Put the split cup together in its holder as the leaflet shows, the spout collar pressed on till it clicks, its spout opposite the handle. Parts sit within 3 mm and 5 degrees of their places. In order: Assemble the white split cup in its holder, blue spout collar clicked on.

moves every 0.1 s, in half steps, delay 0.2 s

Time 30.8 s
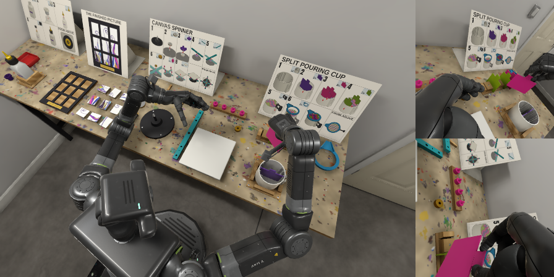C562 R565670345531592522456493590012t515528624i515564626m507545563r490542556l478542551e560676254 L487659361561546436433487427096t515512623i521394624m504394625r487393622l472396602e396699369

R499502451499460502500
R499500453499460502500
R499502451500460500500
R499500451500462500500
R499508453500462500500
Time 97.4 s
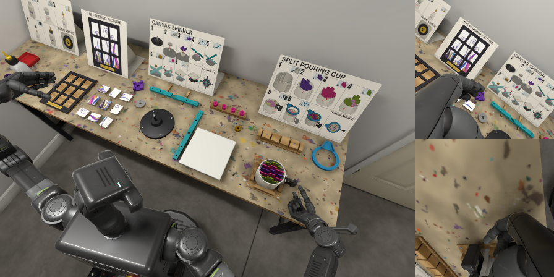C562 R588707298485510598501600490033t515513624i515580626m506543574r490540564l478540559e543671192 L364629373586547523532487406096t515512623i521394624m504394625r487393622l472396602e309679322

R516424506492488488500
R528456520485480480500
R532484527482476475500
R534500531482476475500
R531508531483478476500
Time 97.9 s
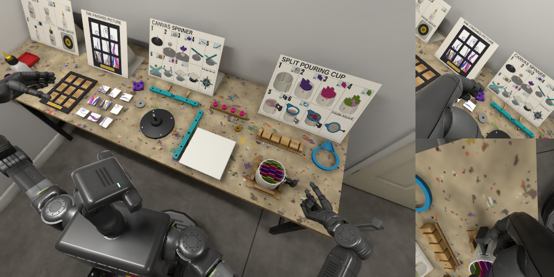C562 R593689297476520595513598483034t515513624i515580626m506544574r490540566l479539560e545666194 L363629373586547523532487406096t515512623i521394624m504394625r487393622l472396602e309679322

R531508531482478475500
R530508530482476475500
R530508533482476475500
R530508533482478475500
R529508531482478475500
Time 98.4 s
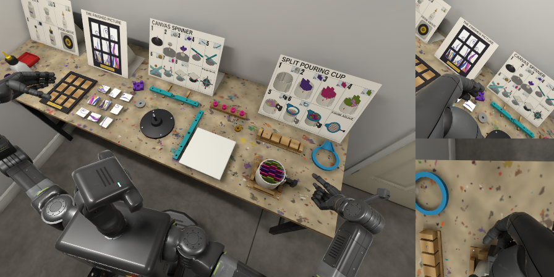C562 R600692305464540584538589474034t515513624i515580626m506544574r490540566l479539560e555666209 L363629373586547523532487406096t515512623i521394624m504394625r487393622l472396602e309679322

R529508531482476475500
R529508531482476475500
R529510531482478475500
R526510532480478473500
R526510532482478472500
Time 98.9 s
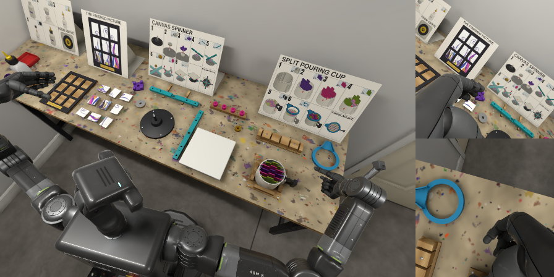C562 R608694314459561568562573472034t515513624i515580626m506544574r490540566l479539560e563672226 L364629373586547523532487406096t515512623i521394624m504394625r487393622l472396602e309679322

R525508533483476473500
R525508533482476475500
R526508534482476475500
R526508534480478473500
R525508533482478472500
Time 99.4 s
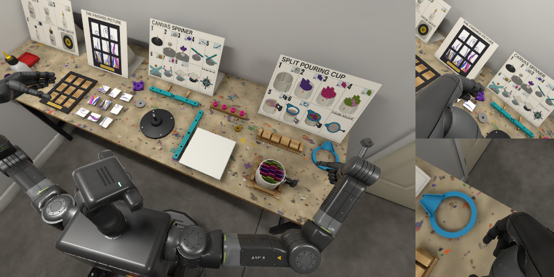C562 R616697322462579548582553477034t515513624i515580626m506544574r490540566l479539560e566680245 L364629373586547523532487406096t515512623i521394624m504394625r487393622l472396602e309679322

R523508532483476473500
R524508530482476475500
R526508532482478475500
R523510532480478473500
R523510532482476472500
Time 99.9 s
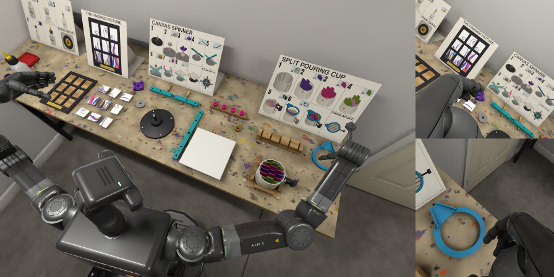C562 R623700330473592528594531489034t515513624i515580626m506544574r490540566l479539560e566680260 L364629373586547523532487406096t515512623i521394624m504394625r487393622l472396602e309679322

R523510532483476473500
R524510530482476475500
R523514529482478475500
R520528527485480477500
R513544521488484480500
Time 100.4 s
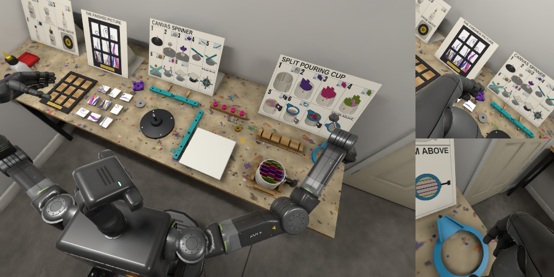C562 R630702337489599510599510504034t515513624i515580626m506544574r490540566l479539560e563679271 L363629373586547523532487406096t515512623i521394624m504394625r487393622l472396602e309679322

R507554511493490489500e492516522
R502550501498496496500
R498530496
R495510496501500498500
hold
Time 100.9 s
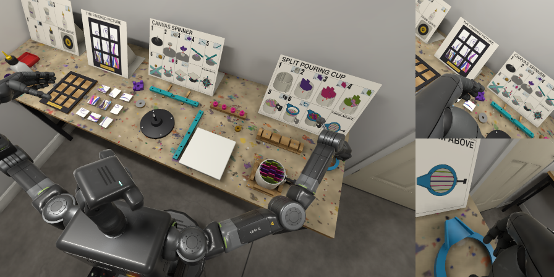C562 R635713342502600500599498516034t515513624i515580626m506544574r490540566l479539560e563682273 L364629373586547523532487406096t515512623i521394624m504394625r487393622l472396602e309679322

hold
R495502496
Rt500498500i500503500m500500501
Rt499487501i501516498m499503511r500500506l500500501
Rt499470496i503533491m498527534r498508527l501498513
Rt500459487i505541485m498564538r495543547l497520540
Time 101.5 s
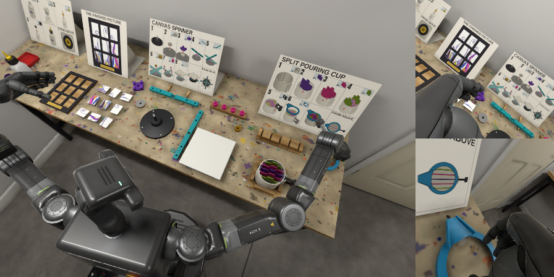C562 R635714342502600500599497516034t515513624i515581626m506544574r490540566l479539560e563683272 L363629373586547523532487406096t515512623i521394624m504394625r487393622l472396602e309679322

Rt500465483i505529487m499578521r495581535l492562539
Rt498479486i503518489m500557501r497576513l488584510
Rt500492492m500526494r501549492l493563487
Rt501497496m500511495r503518492l498529480
Rr502508495l501509490
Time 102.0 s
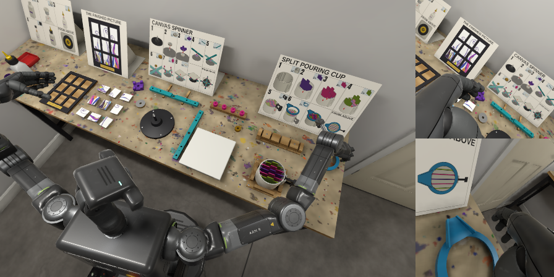C562 R635714342502600500599498516096t515469612i520624611m504613615r484598616l473577606e563683272 L363629373586547523532487406096t515512623i521394624m504394625r487393622l472396602e309679322

R495510496t501504504i500495504m500497504r502497504l503498502
R495528496m500495504r500496504l501498502
R495542496i500495504m500494504r500495504
R494544498t500504503i500496503m500495503r500496503l501498502
R495532496i500496504l501499501
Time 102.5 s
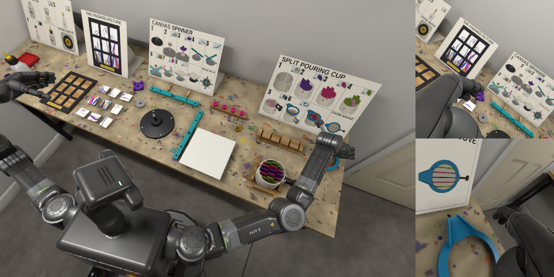C562 R634715342502600500599497516096t516466609i521627609m504627611r487627608l470622587e563684272 L363629373586547523532487406096t515512623i521394624m504394625r487393622l472396602e309679322

R495516496t500503502m500498502
Rt500501501i500501500m500501500l500499502
Rt500504502i500498500m500499501
Rt499501500i500499500m500501500
Rt499503501i500496502m500498501
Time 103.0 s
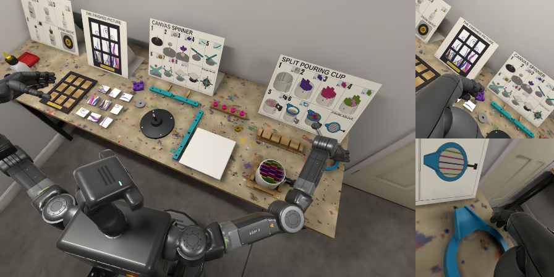C562 R634722342502600500599498516096t516471613i521621615m504622615r487622612l471619590e563687271 L363629373586547523532487406096t515512623i521394624m504394625r487393622l472396602e309679322

Rt500499499i500501500m500500501
Rm500499500
Rt501498499
hold
Rm500501500
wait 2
Rt501504503i500495504m500495504r500494504l501495504
hold
Rt501504503i500494504m500494504r500494504l501496504
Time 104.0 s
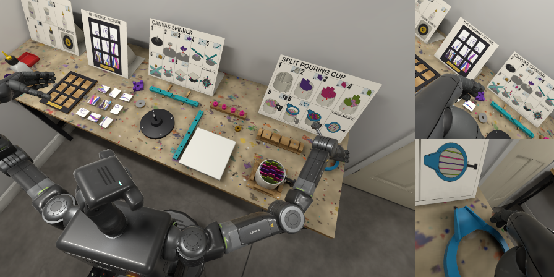C562 R634722342502600500599498516096t514473614i521621614m504622616r487622612l471618591e563687271 L363629373586547523532487406096t515512623i521394624m504394625r487393622l472396602e309679322

Ri500493504m500494503r500495503l500496504
Rt500502501i500494504m500494503r500495503l500496504
Rt500502501i501494503m500495503r500495503l500495503
Rt500504502i501493504m500495503r500495503l500495503
R495502496t500499500i500498501m500495503r500495503l500493504
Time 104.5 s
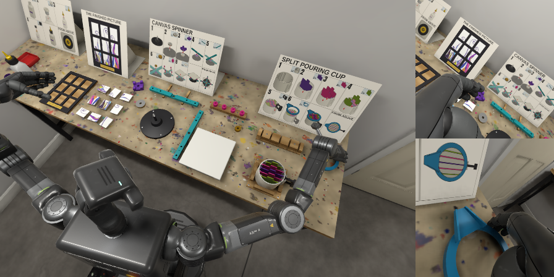C562 R634722342502600500599498516096t515478618i521612621m504613622r488613618l472611598e563687271 L363629373586547523532487406096t515512623i521394624m504394625r487393622l472396602e309679322

Ri500498501m500499500r500494502l499497502
Rt500508503i500494502m500498500
R495502496t500517505i500490503m500496500
Rt500522506i499488504m500494501r500498501
Rt499519504i499486504m500493501r500496501
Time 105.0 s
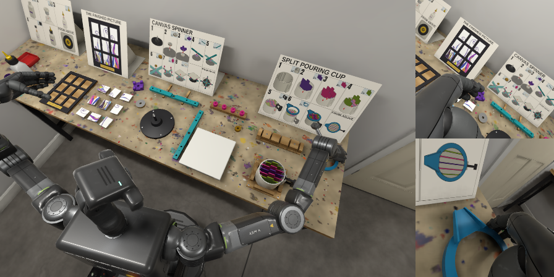C562 R634722342503600500599497516096t516479619i521610622m504610624r488605622l472602604e563687271 L363629373586547523532487406096t515512623i521394624m504394625r487393622l472396602e309679322

Rt498516503i499484504m500491501
Rt497515503i499483505
Rm501490502r501494501
hold
R497500497
R497482497t496515503r501494502
R495456496
R494426495500496500500
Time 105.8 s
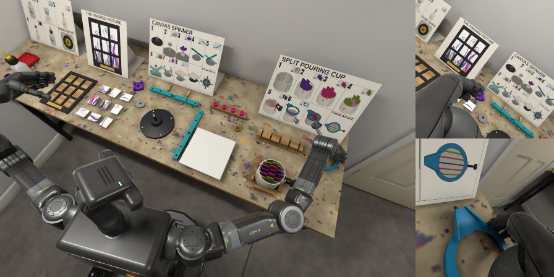C562 R634722342502600500599498516096t517483620i521611622m504611624r487606621l472602604e563687271 L363629373586547523532487406096t515512623i521394624m504394625r487393622l472396602e309679322

R488408493500492500500t496514502
R469412487500482500500
R448428481501470498500
R437448476500462500500
R432460475500460500500e508496450
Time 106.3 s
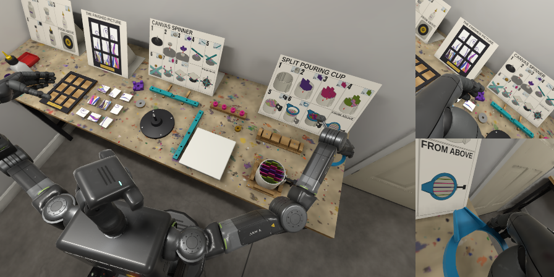C562 R632705341502600500598498522096t516483620i521611622m504611624r487607622l472602604e563681271 L363629373586547523532487406096t515512623i521394624m504394625r487393622l472396602e309679322

R431468477502460501500
R431470477500460503500t495513502r502494501
R431474477500460503500
R431478477499460502500
R433480478500460500500
